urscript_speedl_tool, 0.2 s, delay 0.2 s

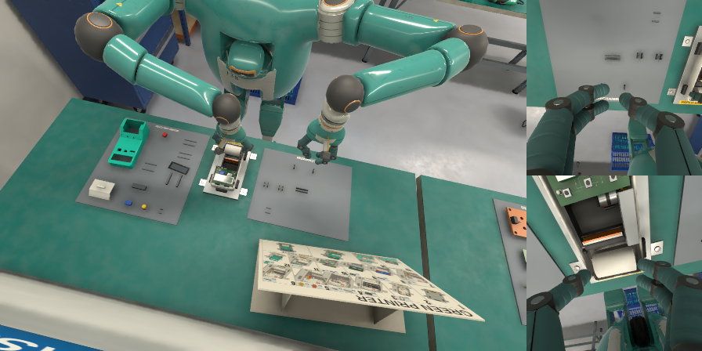R -43 708 472, 4 98 20, -92 -4 39, 57, tips 0 -38 145, 12 37 146, -12 36 146. L 188 593 373, 0 100 0, -98 0 20, 12, tips 0 15 146, 12 -14 147, -12 -14 147. Base. Camera 761, 7 89 46, 100 -8 0

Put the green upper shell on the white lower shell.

speedl(in_tool([0.021, 0.075, -0.046, 0.00, 0.05, -0.05]), a=5) # right
rq_move(70) # right
set_thumb([0.000, -0.078, 0.000]) # right
set_index([0.000, 0.077, 0.000]) # right
set_middle([0.000, 0.074, 0.000]) # right
speedl(in_tool([0.000, 0.000, 0.000, 0.00, 0.00, 0.00]), a=5) # left
rq_move(231) # left
set_thumb([0.000, 0.000, 0.000]) # left
set_index([0.000, 0.000, 0.000]) # left
set_middle([0.000, 0.000, 0.000]) # left
set_base([0.000, 0.000, 0.00])
